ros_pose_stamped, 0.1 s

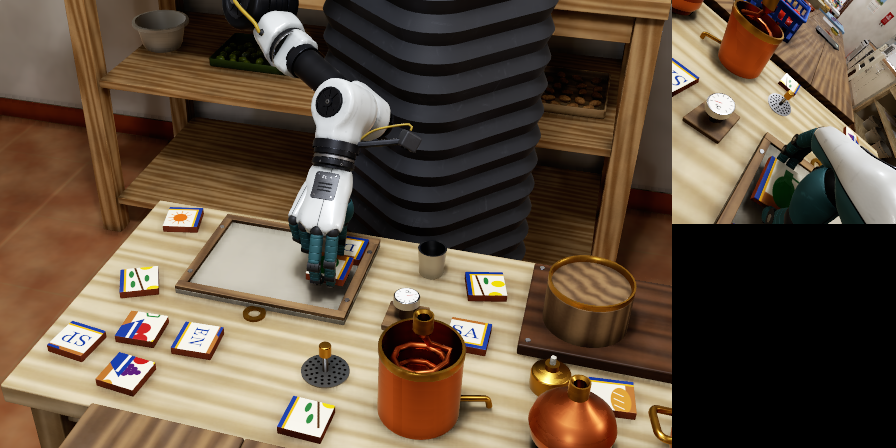R 276 -398 803, 0 -1 -100, 67 -74 0, 50, tips 15 13 124, 24 78 126, 6 78 125, -10 42 56, -22 42 51. Base. Camera 1187 -936 1579, -71 43 -56, 52 86 0
pose: {position: {x: 0.2763, y: -0.3979, z: 0.8026}, orientation: {x: 0.934, y: 0.358, z: -0.003, w: 0.002}}
gripper: {position: 0.0505}
thumb: {thumb_x: 0.0152, thumb_y: 0.0128, thumb_z: 0.1244}
index: {index_x: 0.0235, index_y: 0.0782, index_z: 0.1256}
middle: {middle_x: 0.0064, middle_y: 0.0784, middle_z: 0.1255}
ring: {ring_x: -0.0103, ring_y: 0.0421, ring_z: 0.0561}
little: {little_x: -0.0220, little_y: 0.0421, little_z: 0.0509}
base: {forward: 0.0000, left: 0.0000, turn_left: 0.000}

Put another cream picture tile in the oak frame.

pose: {position: {x: 0.2767, y: -0.3987, z: 0.8008}, orientation: {x: 0.934, y: 0.357, z: -0.003, w: 0.000}}
gripper: {position: 0.0358}
thumb: {thumb_x: 0.0160, thumb_y: 0.0250, thumb_z: 0.1233}
index: {index_x: 0.0229, index_y: 0.0720, index_z: 0.1252}
middle: {middle_x: 0.0063, middle_y: 0.0723, middle_z: 0.1243}
ring: {ring_x: -0.0106, ring_y: 0.0424, ring_z: 0.0559}
little: {little_x: -0.0215, little_y: 0.0417, little_z: 0.0511}
base: {forward: 0.0000, left: -0.0001, turn_left: 0.000}
